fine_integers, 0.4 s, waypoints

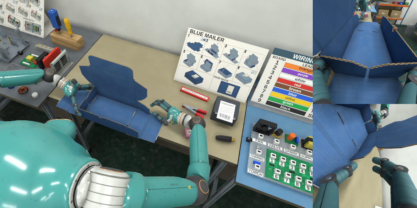R 511 -196 861, 22 92 -32, 33 23 91, 34, tips 0 -26 145, 12 25 147, -12 25 146. L 446 126 836, 3 -88 -47, -100 -3 0, 126, tips 0 95 131, 12 -85 139, -12 -80 142. Base. Camera -74 -380 1734, 57 17 -80, 36 -93 5
51141,-19646,86081,-6348,-24516,-18243,3430,0,-2621,14548,1152,2511,14663,-1151,2526,14634,44616,12576,83577,15898,-15376,9531,12610,0,9492,13113,1152,-8478,13936,-1151,-8041,14181,0,0,0

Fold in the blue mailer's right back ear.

52035,-18088,85854,-2888,-26002,-18976,3459,0,-2624,14540,1152,2545,14629,-1151,2598,14649,44521,12505,83410,15878,-15369,9483,12610,0,8757,13596,1151,-8039,14139,-1151,-6642,14779,-11,10,2
